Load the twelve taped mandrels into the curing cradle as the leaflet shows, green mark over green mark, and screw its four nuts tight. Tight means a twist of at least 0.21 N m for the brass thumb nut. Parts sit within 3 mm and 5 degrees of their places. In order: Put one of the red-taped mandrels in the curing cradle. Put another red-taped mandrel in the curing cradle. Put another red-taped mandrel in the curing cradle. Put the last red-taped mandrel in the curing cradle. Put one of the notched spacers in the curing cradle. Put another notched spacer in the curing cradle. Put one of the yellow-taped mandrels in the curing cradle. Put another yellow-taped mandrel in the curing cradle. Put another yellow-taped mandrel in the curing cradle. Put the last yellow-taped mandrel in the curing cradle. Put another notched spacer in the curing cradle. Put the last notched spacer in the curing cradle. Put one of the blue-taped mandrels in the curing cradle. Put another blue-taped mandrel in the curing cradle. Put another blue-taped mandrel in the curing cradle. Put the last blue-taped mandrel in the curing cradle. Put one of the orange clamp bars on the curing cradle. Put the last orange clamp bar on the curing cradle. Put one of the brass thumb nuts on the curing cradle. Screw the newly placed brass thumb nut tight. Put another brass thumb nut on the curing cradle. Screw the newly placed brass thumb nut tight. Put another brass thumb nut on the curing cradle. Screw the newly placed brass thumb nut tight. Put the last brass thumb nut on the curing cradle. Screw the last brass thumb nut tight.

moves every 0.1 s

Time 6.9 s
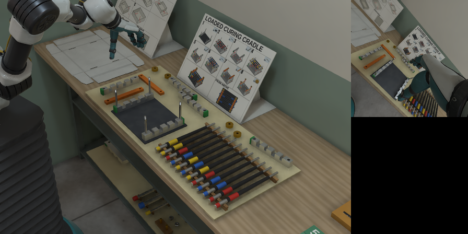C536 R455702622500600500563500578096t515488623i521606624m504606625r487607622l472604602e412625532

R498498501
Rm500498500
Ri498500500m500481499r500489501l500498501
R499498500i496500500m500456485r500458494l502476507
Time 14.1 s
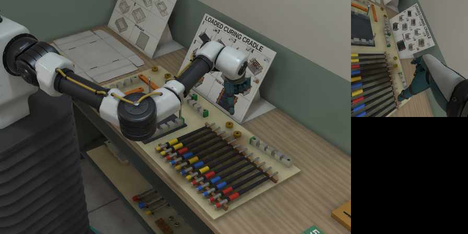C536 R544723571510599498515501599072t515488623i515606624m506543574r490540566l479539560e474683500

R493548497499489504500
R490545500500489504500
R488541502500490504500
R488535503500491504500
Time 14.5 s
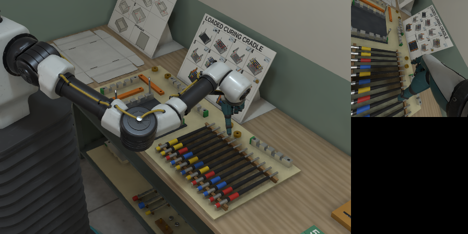C536 R541742571504600499500501600072t515488623i515606624m506543574r490540566l479539560e473697505

R488530503500492503500
R489524503500494503500
R491518503500495502500
R493511503501496501500
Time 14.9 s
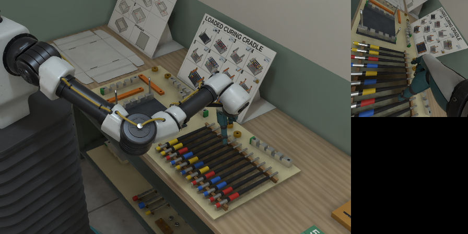C536 R537752572501600500491501600072t515488623i515606624m506543574r490540566l479539560e472705509

R495506502
hold
R498499500
hold
hold
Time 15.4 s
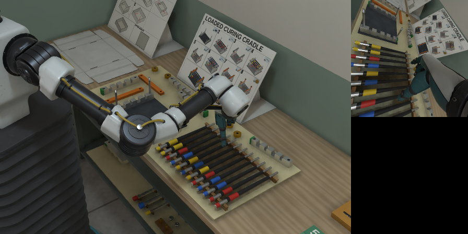C536 R536754572500600500490500599072t515488623i515606624m506543574r490540566l479539560e472706510

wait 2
R498497500
R498496500
R498496500
hold
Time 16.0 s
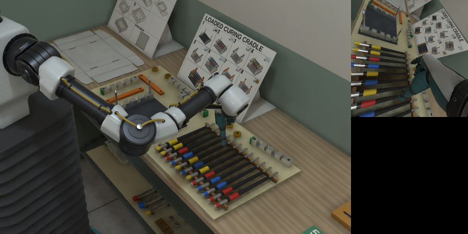C536 R536753572500600500490500599072t515488623i515606624m506543574r490540566l479539560e472705509

hold
R497498492500497501500t500503501i500497501
R496498483500493501500t500512501i500489501
R496498476500489500500i500489501
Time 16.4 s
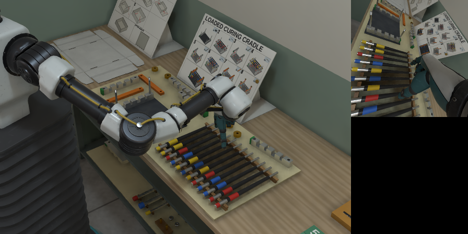C536 R535753568500600500483500599060t515495625i515597625m506543574r490540566l479539560e472703508

R496499473500487500500t500513500i500487500
R495502472500485500500t500511500i500487500
R495507473500484500500t500513500i500487500
R496514478500483500500t500514500i500487500
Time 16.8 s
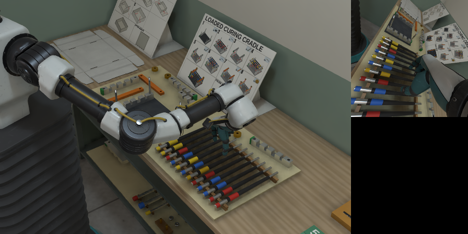C536 R534756557500600500463500593037t515510624i516582625m506543574r490540566l479539560e473701506

R497520484500483500500t500512500i500488500
R497523491499485500500t500510500i500488500
R497522495499488500500t500509500i500489500
R497519498499491500500t500509500i500490500
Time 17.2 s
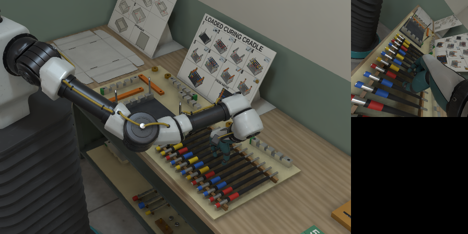C536 R534765553500600500445499583017t515523624i516567625m506543574r490540566l479539560e474707515

R497514499499493500500t500509500i499496500
R497507500t500504500i500497500
R497501500500499500500t500504500
Rt500506498i501492498r500500499l500500499
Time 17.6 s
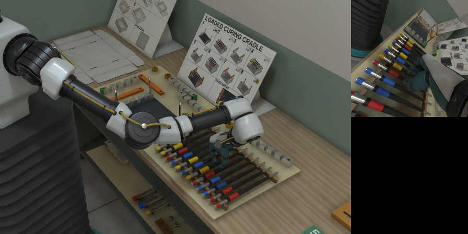C536 R534769553499600500441499581008t515530625i516563625m506543574r490540566l479539560e474710520

Rt500502500i500499500
Rt501507498i501493498m500500499r500500499
Rt500497501i499503501m500500501r500500501
Rt500498501m500500501r500500501l501500501
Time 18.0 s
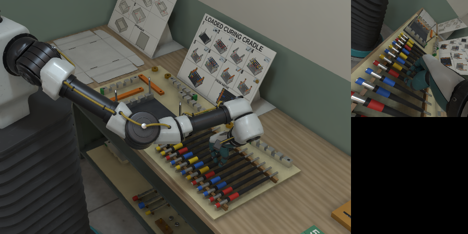C536 R534769553499600500441499581003t516533624i516560625m506543574r490540566l478539559e474710520

Rm500500501
hold
hold
R499505499
R499511498499501499500
